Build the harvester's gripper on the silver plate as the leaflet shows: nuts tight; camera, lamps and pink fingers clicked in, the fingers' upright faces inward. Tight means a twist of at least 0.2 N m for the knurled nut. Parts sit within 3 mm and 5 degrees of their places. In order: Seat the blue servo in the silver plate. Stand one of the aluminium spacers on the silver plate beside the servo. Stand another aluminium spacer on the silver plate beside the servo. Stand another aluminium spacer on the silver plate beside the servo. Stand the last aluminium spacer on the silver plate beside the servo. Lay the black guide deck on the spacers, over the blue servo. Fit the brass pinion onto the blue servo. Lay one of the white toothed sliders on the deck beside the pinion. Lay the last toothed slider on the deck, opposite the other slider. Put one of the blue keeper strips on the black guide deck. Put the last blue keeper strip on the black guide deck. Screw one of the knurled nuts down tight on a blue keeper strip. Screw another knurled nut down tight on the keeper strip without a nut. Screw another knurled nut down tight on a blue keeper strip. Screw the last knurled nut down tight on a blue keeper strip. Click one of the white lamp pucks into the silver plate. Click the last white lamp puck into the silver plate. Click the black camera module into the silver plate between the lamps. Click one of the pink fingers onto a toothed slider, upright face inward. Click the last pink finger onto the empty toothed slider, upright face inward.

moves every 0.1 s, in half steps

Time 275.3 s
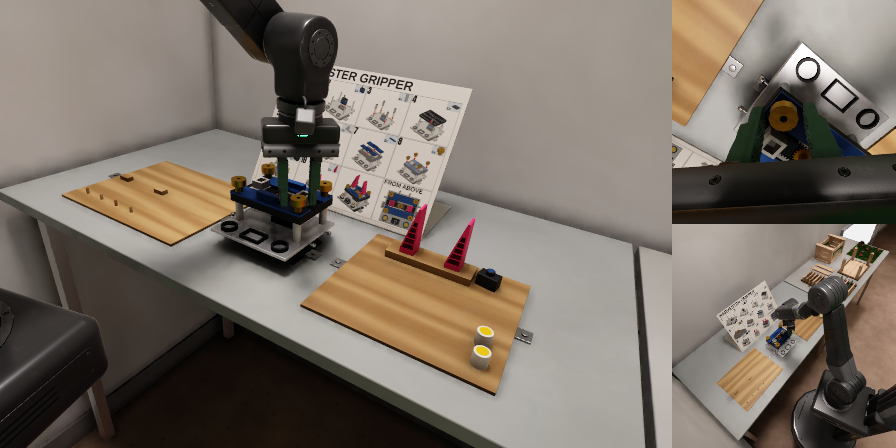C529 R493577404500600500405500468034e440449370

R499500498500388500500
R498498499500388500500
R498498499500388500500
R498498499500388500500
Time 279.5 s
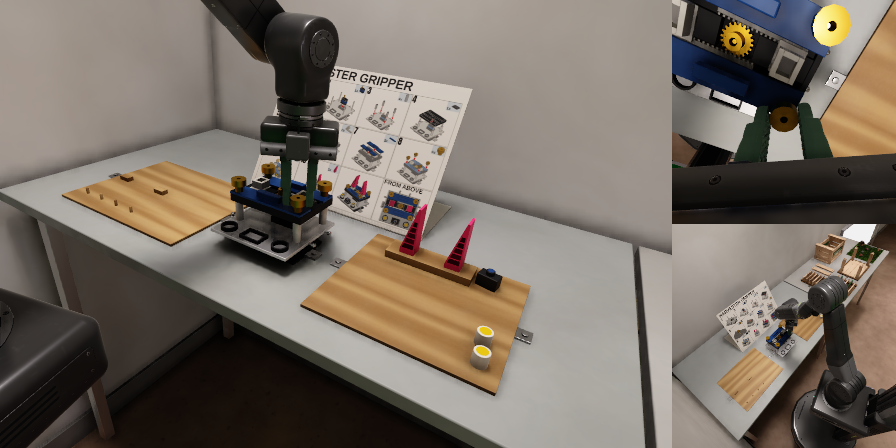C529 R493577404500600500599500487025e441449370

R498498499500612500500
R498498499500612500500
R498498499500614500500
R498498499500614500500
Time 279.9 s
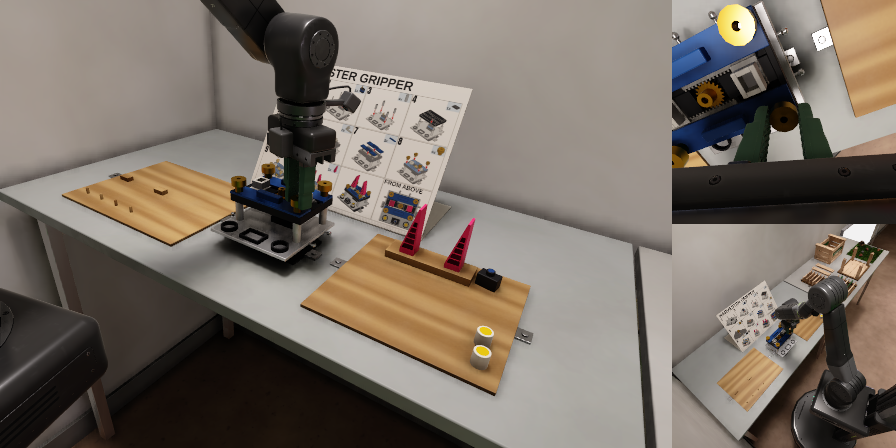C529 R493577404500600501556500417025e441449370

R498498499500612500500
R498498499500612500500
R498498499500612500500
R498498499500612500500
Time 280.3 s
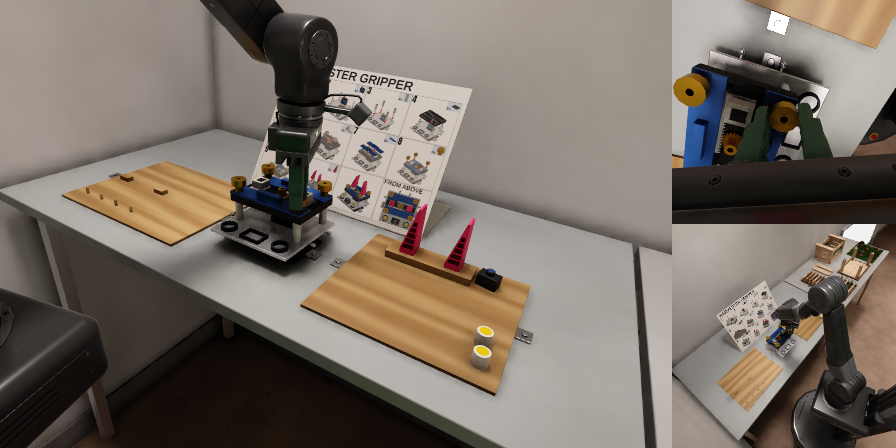C529 R493577404500600500477500403025e441449370

R498498499500612500500
R498498499500614500500
R498498499500614500500
R498496499500612500500
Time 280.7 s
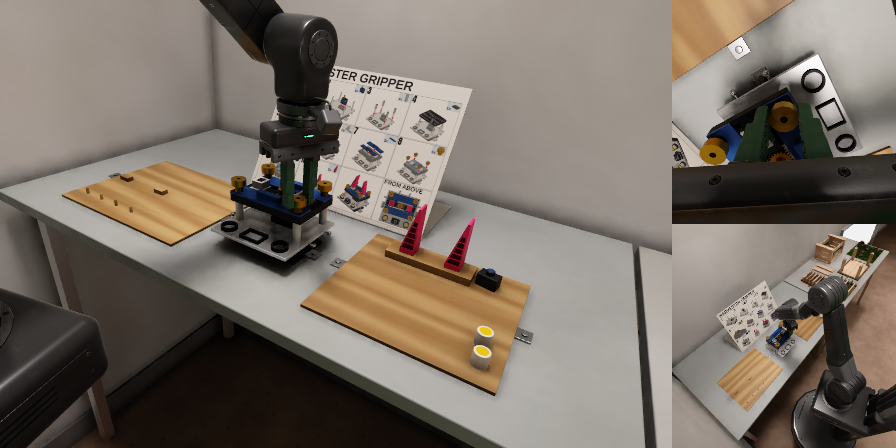C529 R493577404500600500412500452025e441449370

R498496499500612500500
R498496499500612500500
R498496499500612500500
R498496499500606500510
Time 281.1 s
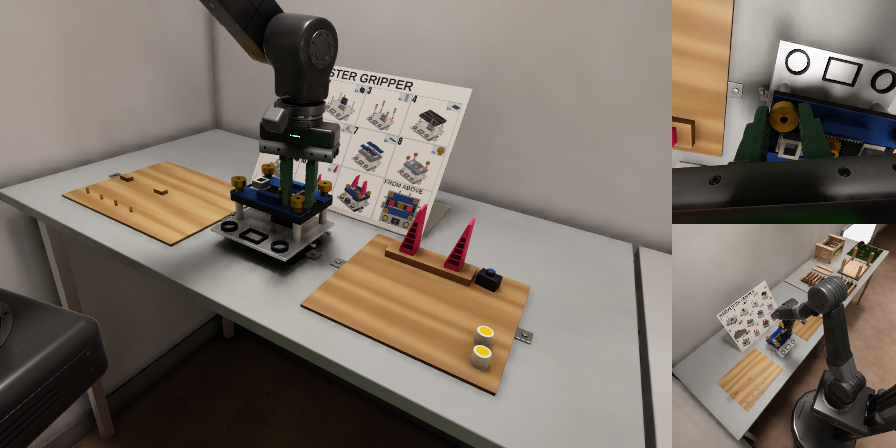C529 R493577404500600500405500532025e441450371

R498496499500566500509
R498496499500524500500
hold
R496498499500494500500
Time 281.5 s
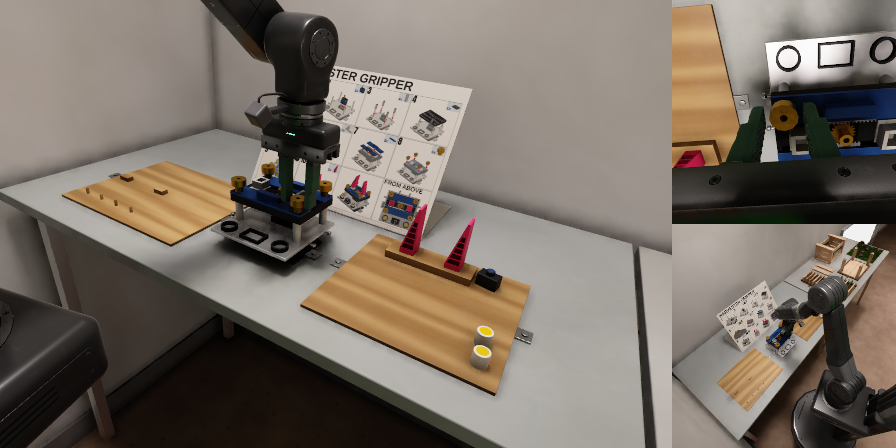C529 R493577404500600500413500550034e441449370

R499500498500456500500
R499500498500416500500
R498498499500398500500
R496498499500394500500
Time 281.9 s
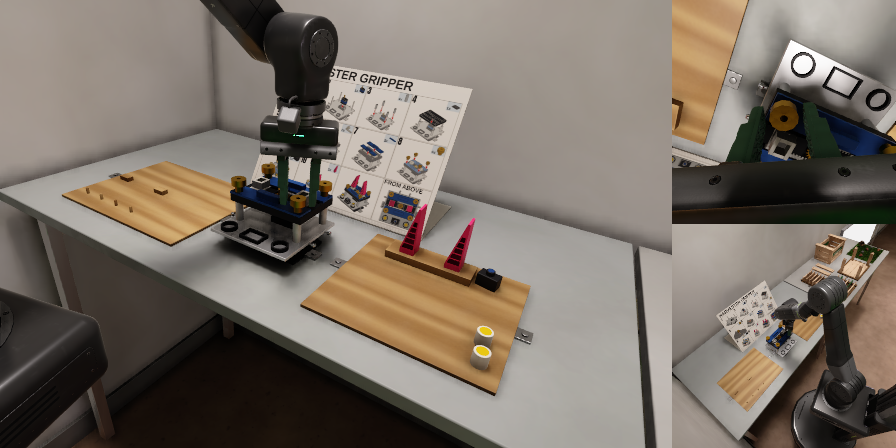C529 R493577404500600500400500492034e440449371

R499498498500392500500
R499498498500394500500
R498498499500394500500
R496500499500394500500
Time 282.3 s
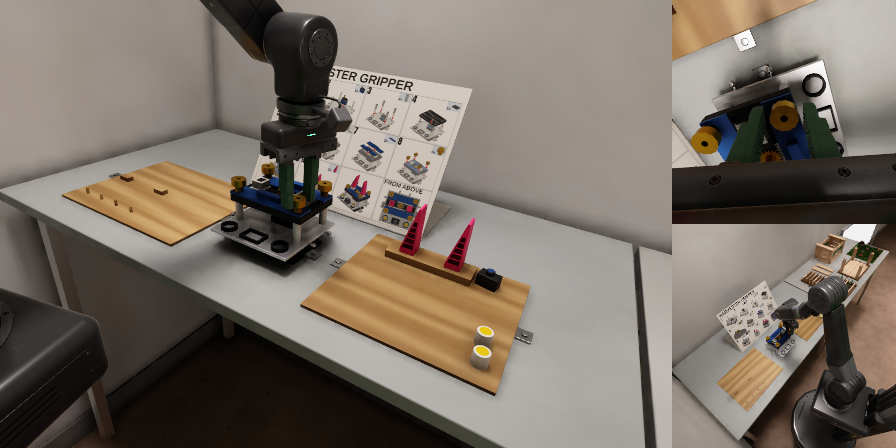C529 R493577404501600500436500423034e440449370

R498500499500394500500
R499498498499394502500
R499498498499394502500
R498498499500394500500
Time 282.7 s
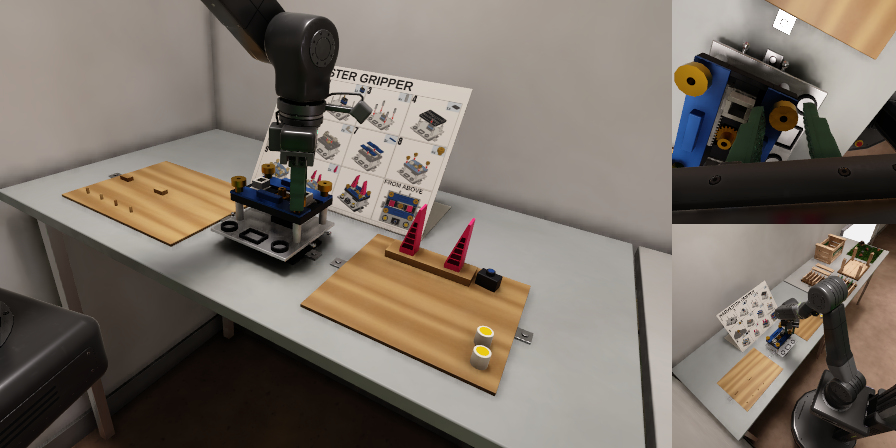C529 R493577404500600500509500400034e441449370

R498498499500394500500
R498498499500394500500
R498500499500394500500
R498500499500394500500
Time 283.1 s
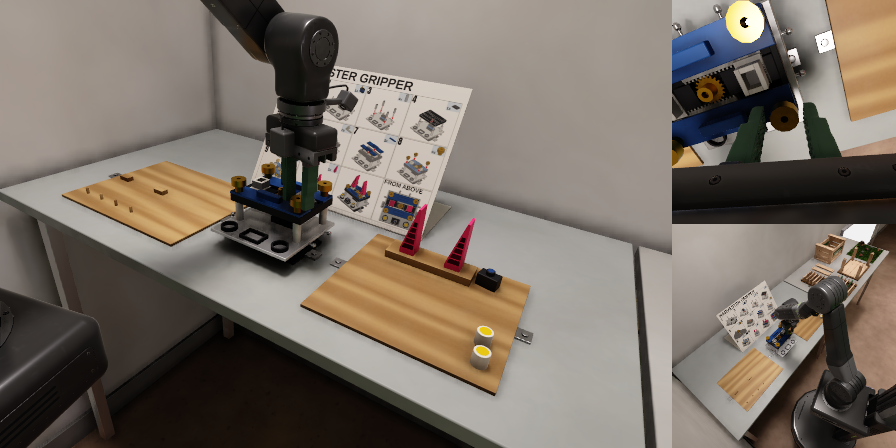C529 R493577404500600500577500436034e441450371

R499498498500394500500
R499498498500394500500
R498498499500394500500
R498498499500394500500
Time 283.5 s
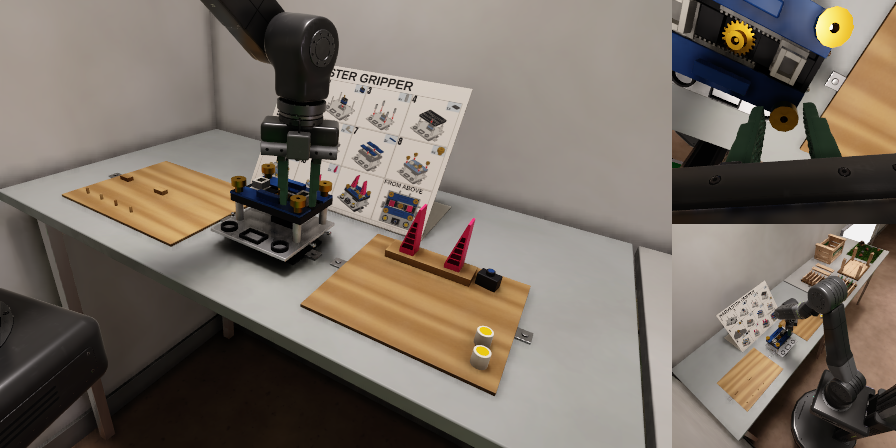C529 R493577404500600500599500510034e441450371

R498498499500394500500
R499498498500394500500
R499498498500394500500
R498498499500394500500
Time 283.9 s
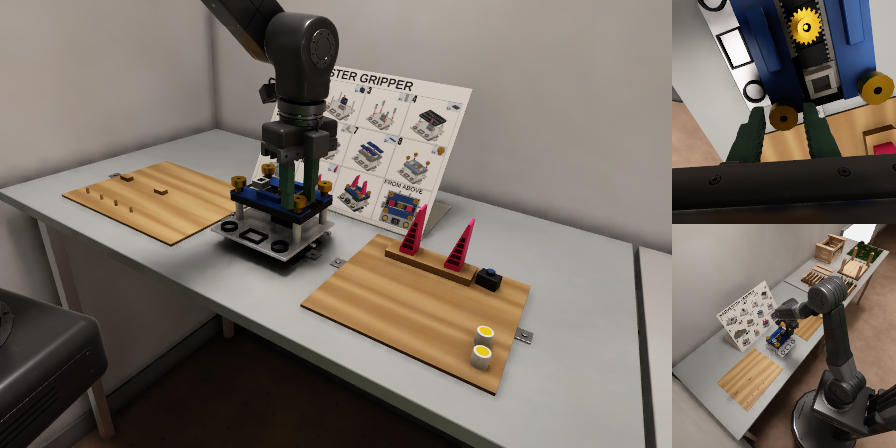C529 R493577404500600500563500578034e441450371

R496498499502394501500
R496500499502394501500
R499498498500394500500
R498498499500400500466
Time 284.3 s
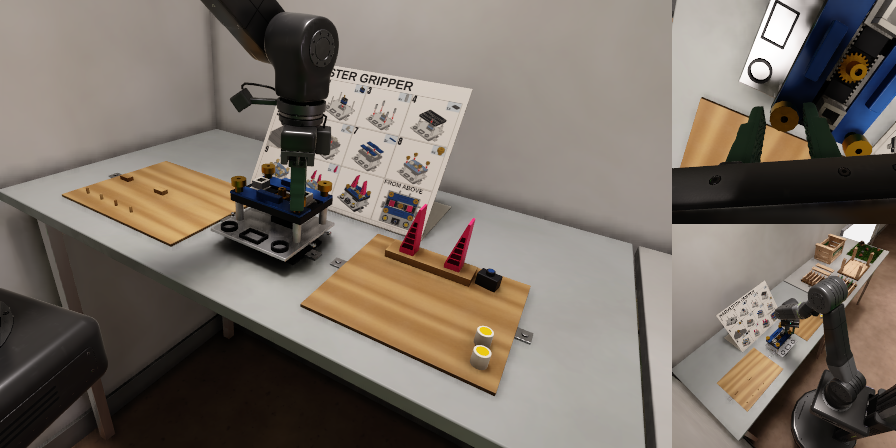C529 R493577404500600500489500599034e441449370

R498498499500434500500
R498500499501474498500
R499498498501494498500
R499498498
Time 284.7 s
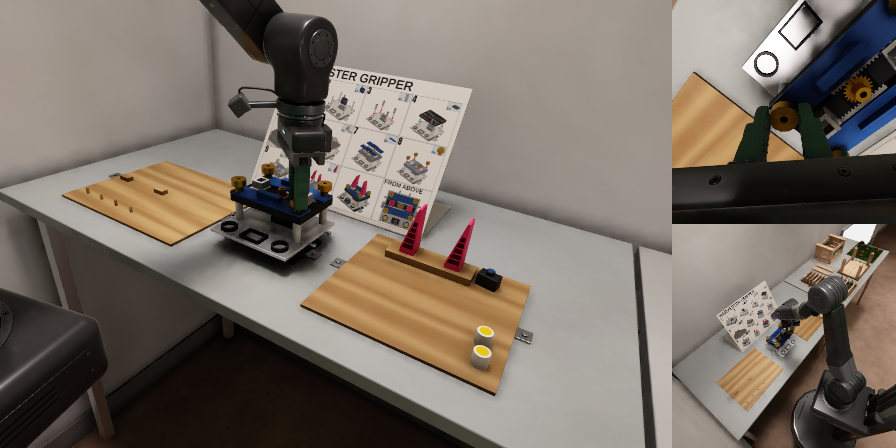C529 R493577404500600500469500595025e440449370

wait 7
R499498498
hold
hold
R499498498500544500500
R499498498500590500500
R499498498500608500500
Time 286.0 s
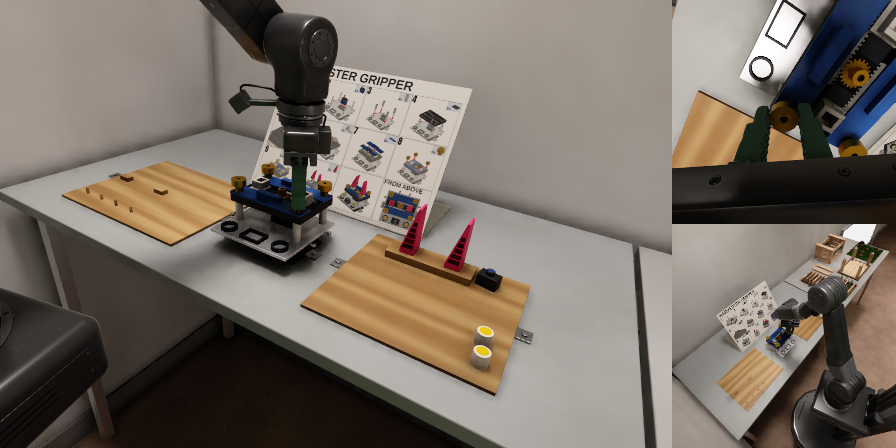C529 R493577404500600500501500600025e441449370

R499496498500608500500
R499496498500608500500
R499496498500608500500
R499496498500608500500
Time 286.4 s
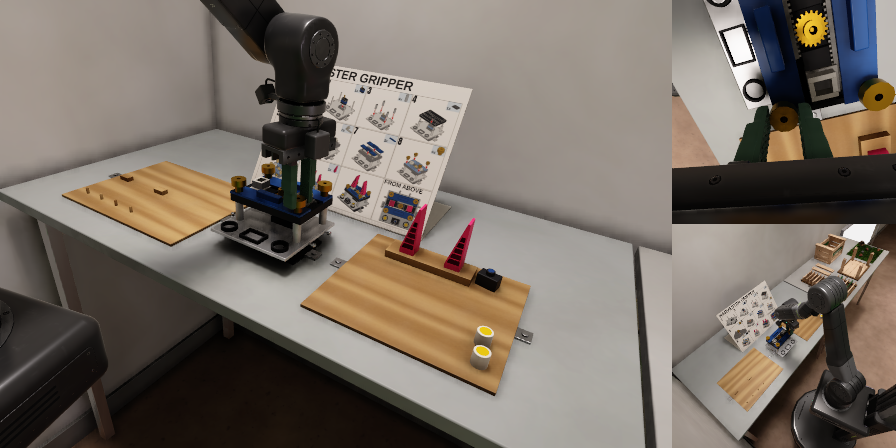C529 R493577404500600500573500569025e441450370

R499496498500608500500
R499496498501608498500
R499496498501604498500
R499496498500590500500
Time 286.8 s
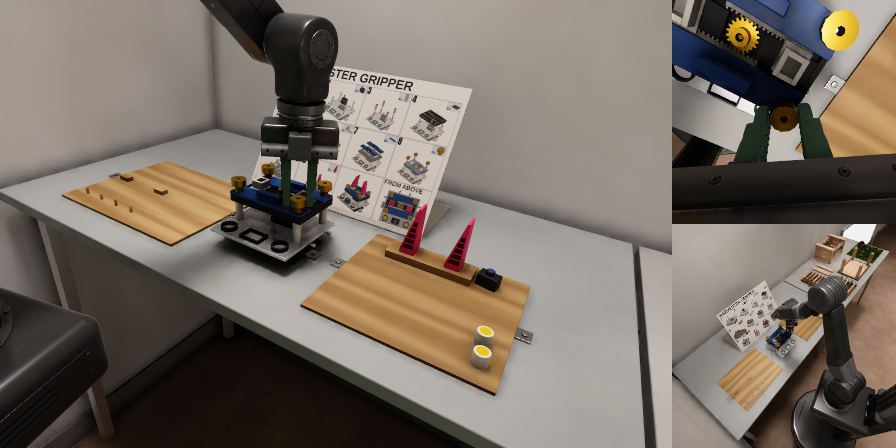C529 R493577404500600500600500497025e441449370

R499496498500574500500
R499496498500566500500
R498496499500562500500
R500498500500546500500
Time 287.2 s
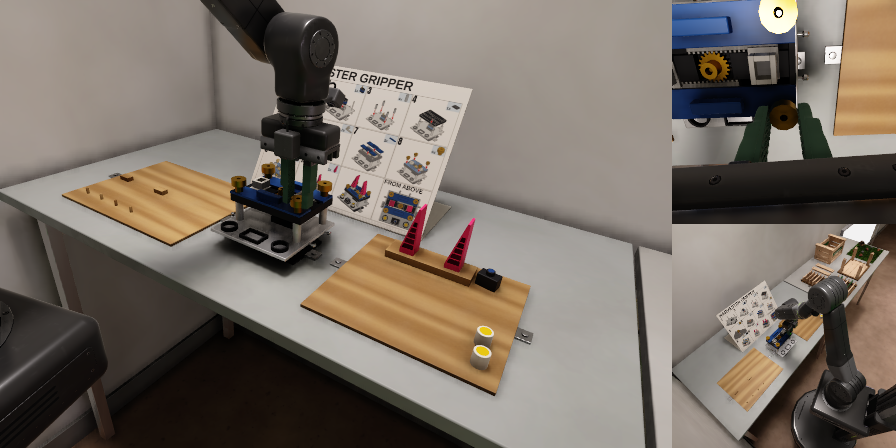C529 R493577404500600500585500448024e441449370

R500498500501530498500
R501498498501524498500
R501498498500522500500
R501498498500522500500
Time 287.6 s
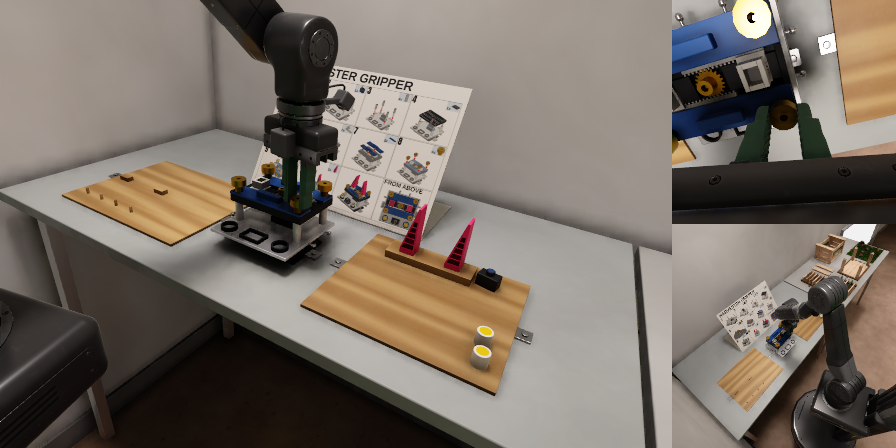C529 R493577404500600500574500433024e441449370

R499498498500500500500
hold
hold
hold
hold
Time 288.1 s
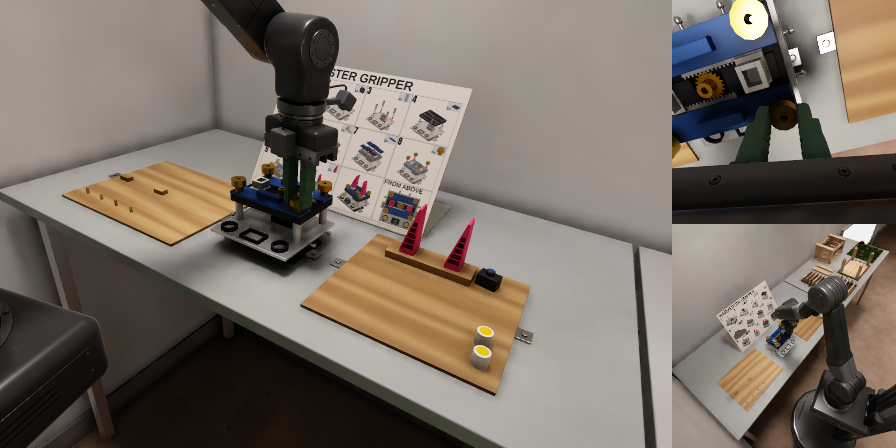C529 R493577404500600500574500432023e441449370

R499498498500502500500
R499498498500526500500
R499498498500552500500
R499498498500566500500
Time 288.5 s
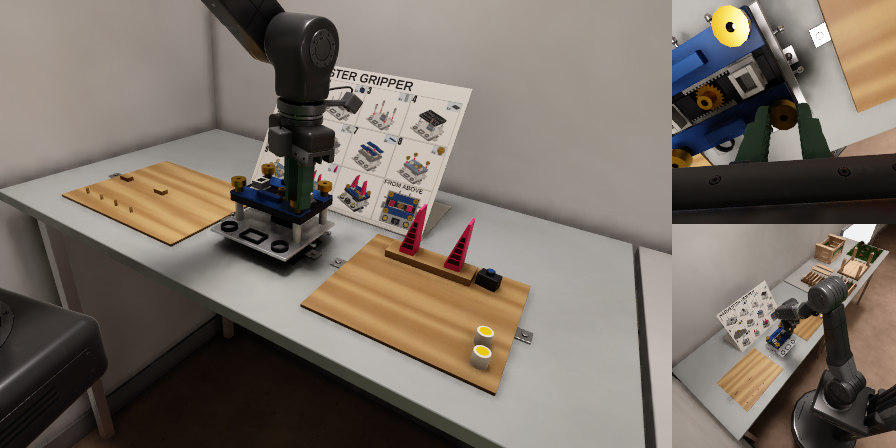C529 R492577404499600500556500417024e441449370

R499498498501570498500
R501498498501570498500
R501498498500570500500
R499498498500568500500
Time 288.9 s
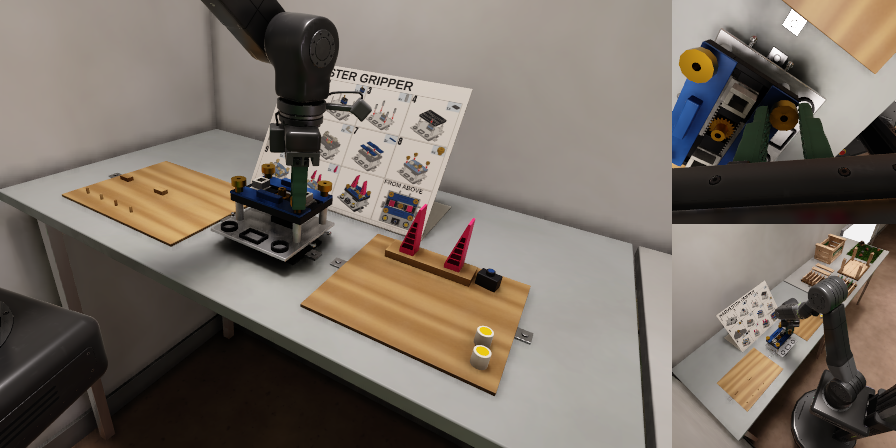C529 R493577404500600500509500400025e441449370

R499498498498564499510
R497500497498540499509
R499500498500514500500
hold
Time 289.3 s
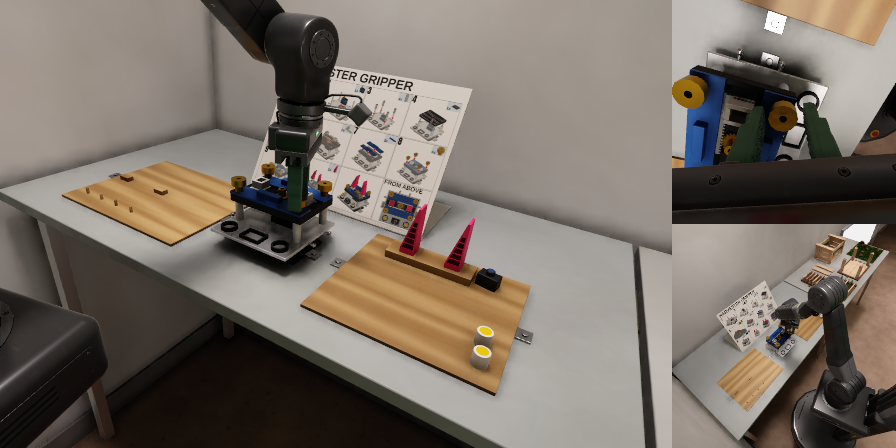C529 R493577404500600500485500401034e441450370

R498498499500494500500
R498498499500456500500
R498498499500422500500
R499498498500440500500
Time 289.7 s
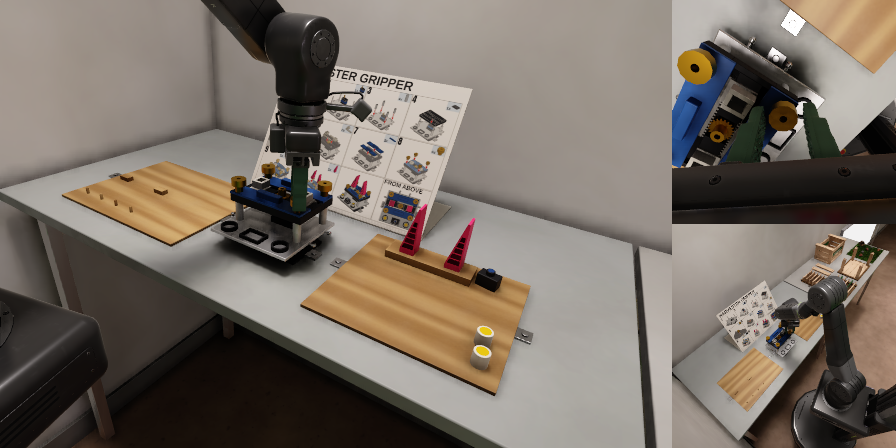C529 R493577404500600500520500402034e441450370

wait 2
R498498499500500500500
hold
R498496499500500500504
R496482499
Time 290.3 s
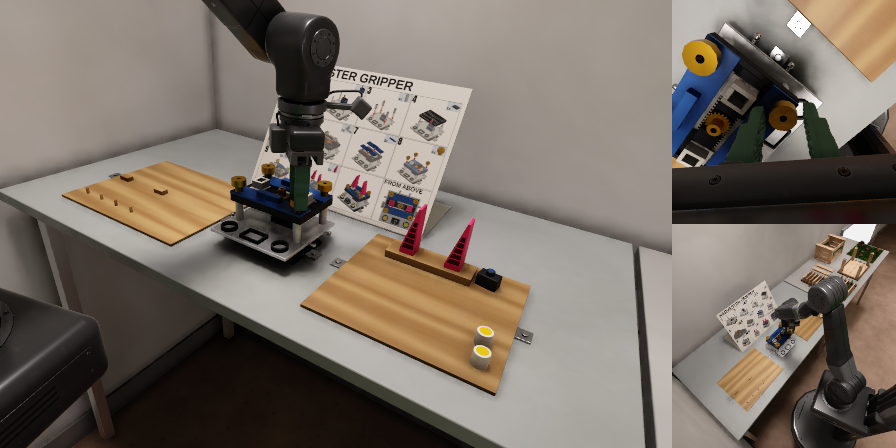C529 R493576404499600499525500403034e441450370

R501466496
R515466486501498498500
R536478471500496500500
R559494457500492500500
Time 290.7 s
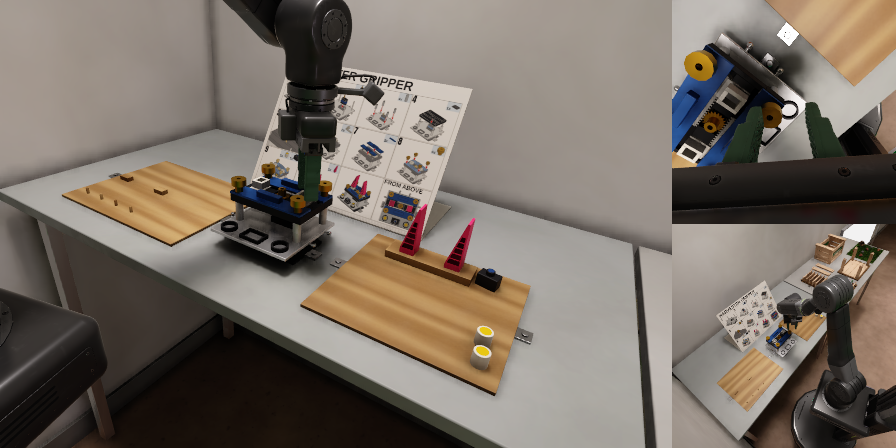C529 R498571400500600500527500404038e440448367

R577504446500488500500
R583512440500486500500
R583516440501484498500
R583520441501484498500
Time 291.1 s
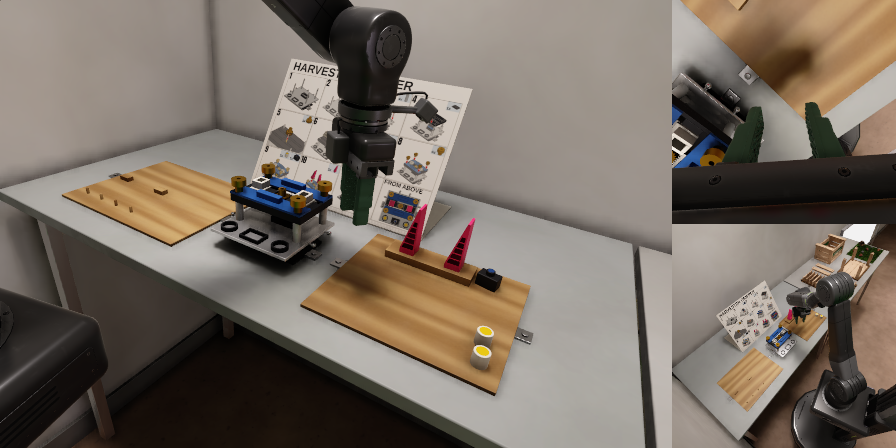C529 R516574388500600500537500407038e451452364

R581522441501486498500
R581524441500486500500
R581524441501484498500
R581526441499484498500
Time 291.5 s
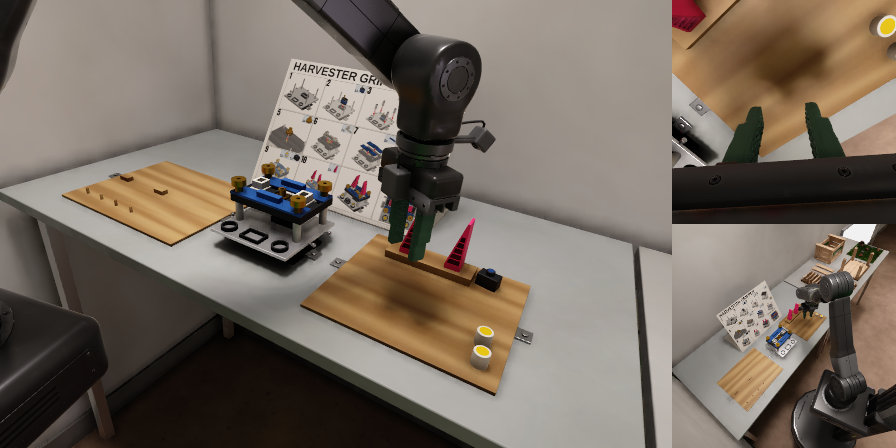C529 R534579375500600501547501412038e465459360

R581528441499486498500
R578532444500486500500
R575534445500486500500
R565534451501488498500
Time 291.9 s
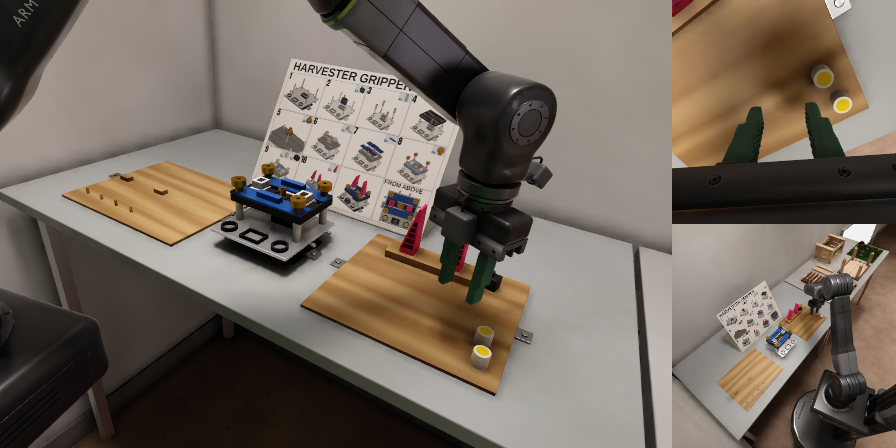C529 R552587363500600500556501417038e478469356

R554534460501490498500
R538532472
R522528484499496498500
R509516492
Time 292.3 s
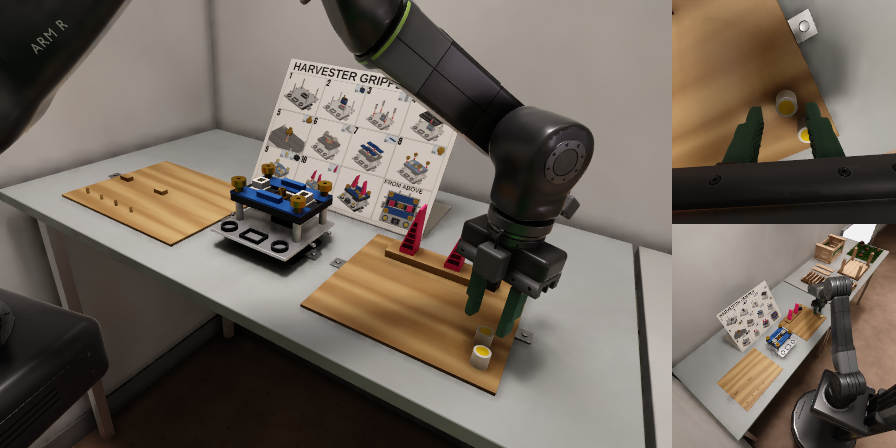C529 R559593358500600500560500420038e486477353

hold
hold
R498498499
R498500499
R499508498
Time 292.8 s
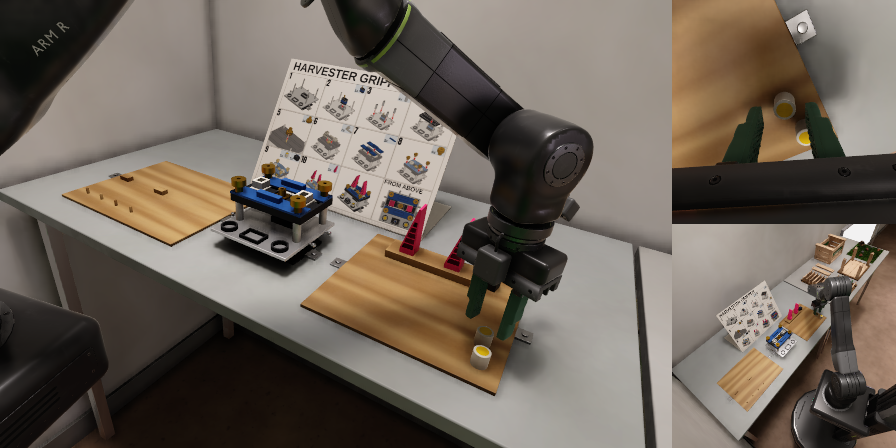C529 R559594358501600500560500420038e486477353

R497518497
R496522499
R496522499
R498514499
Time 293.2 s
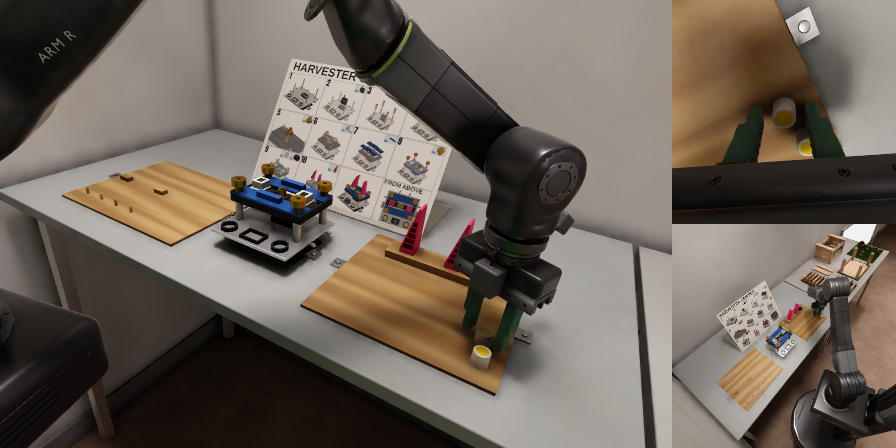C529 R559599358501600500560500420038e488479354

R498506499
hold
hold
R498498499500500500462
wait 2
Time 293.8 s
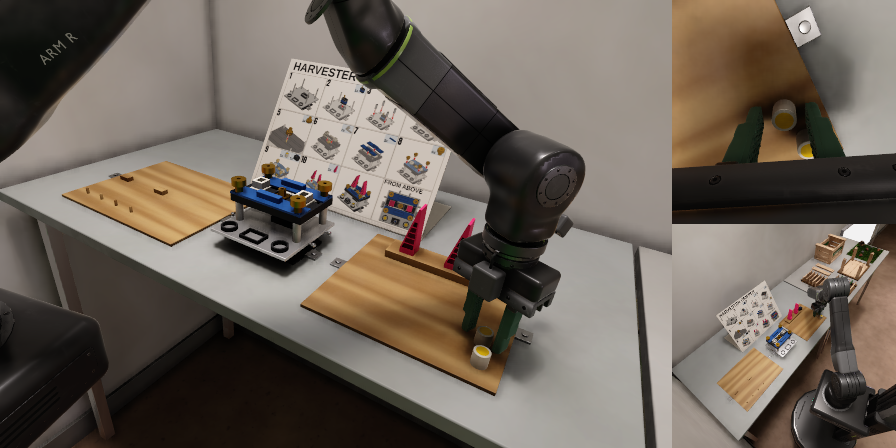C529 R559599358501600500560500420038e488480354

hold
hold
hold
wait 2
R493480502
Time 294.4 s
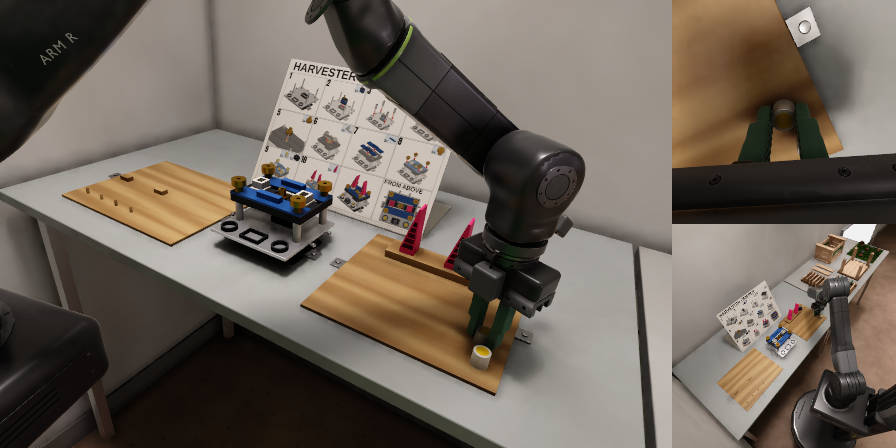C529 R559599358501600500560500420021e488480354

R486460506
R466446517500496500500
R446442527500492500500
R428440539500492500500
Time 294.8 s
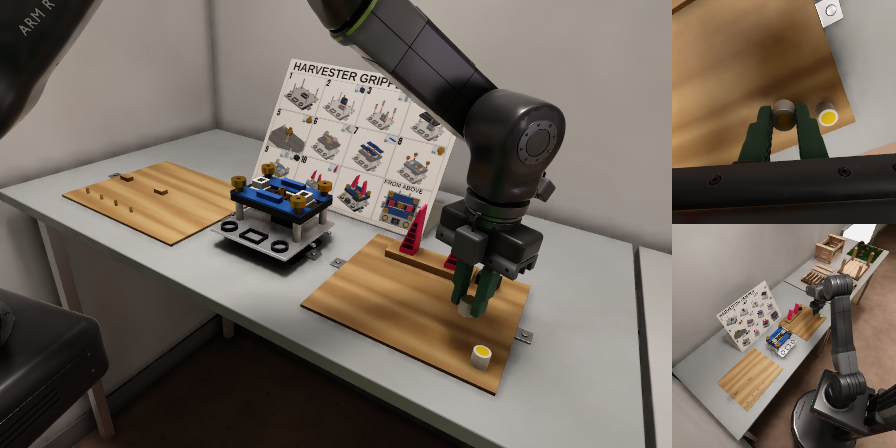C529 R551588362501600500563499422021e481471355

R418442544499490502500
R413446547499490502500
R410450548502490501500
R408456549502490501500
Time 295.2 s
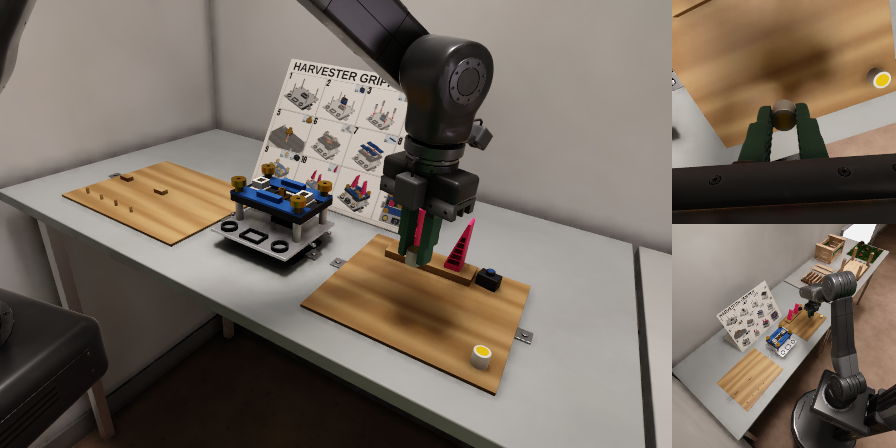C529 R532577373501600501568500427021e465458357

R408458549499490502500
R408462549499490502500
R405464551500488500500
R405468551500488500500
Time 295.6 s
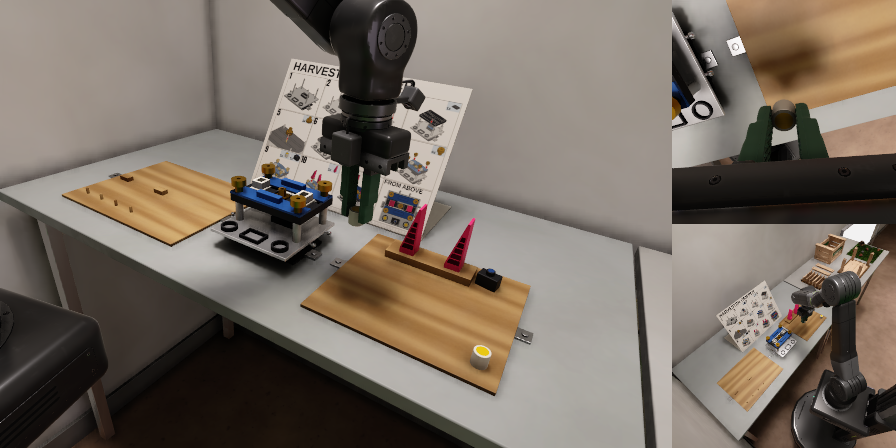C529 R512569384501600500574499433021e449449359

R405472553502490501500
R403476552501490502500
R403482552499490502500
R402488554500490500500
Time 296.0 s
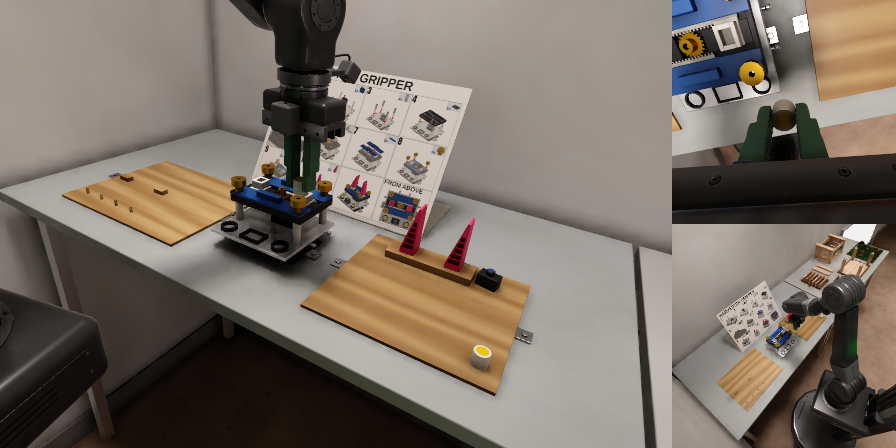C529 R492565395501600500579499439021e435443360

R402496554500490500500
R403508552502490501500
R405524551501490502500
R417546546501490502500
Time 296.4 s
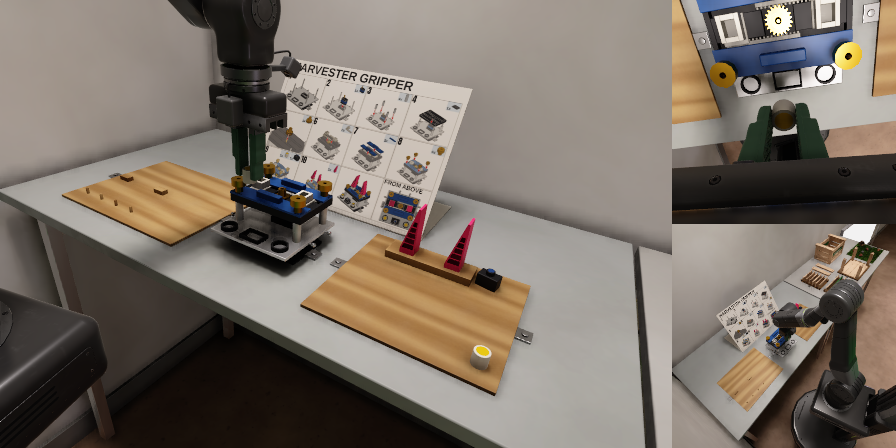C529 R471568406501600500583500445021e425442362

R432566538500490500500
R455576524500492500500
R476576511
R493564504502498501500
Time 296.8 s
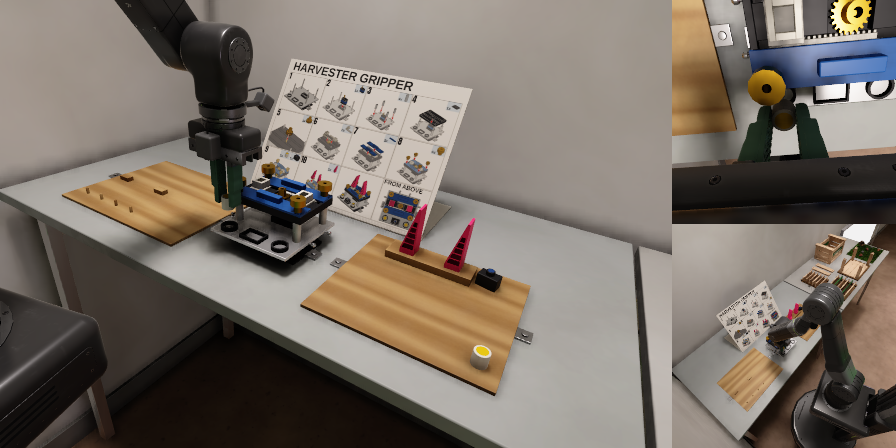C529 R463584411500600500586500449021e426447375

R498548501
R500526500
R499508498
hold
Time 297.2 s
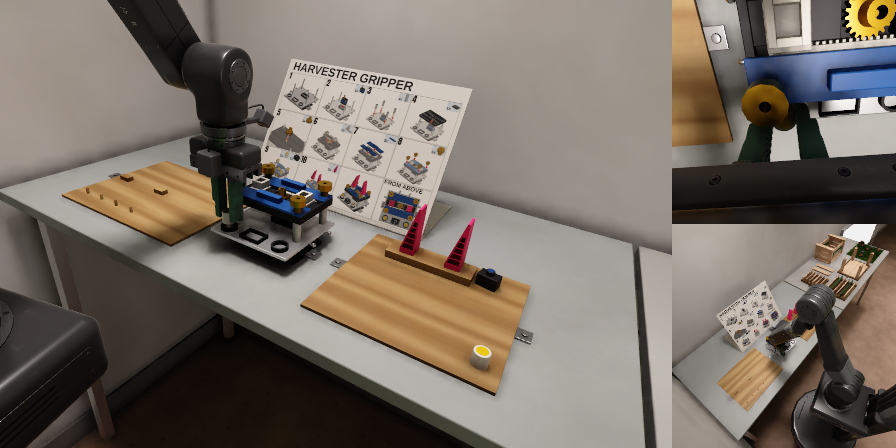C529 R463589411500600500586500449021e429450380

hold
hold
R500500500
R501502498
R501506498
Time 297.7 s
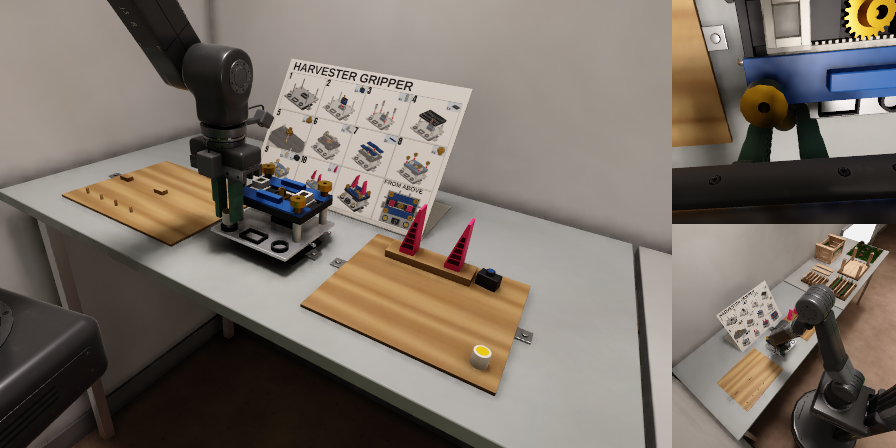C529 R463589411500600500586500449021e429450380

R499510498
R498510499
R498510499
R500510500
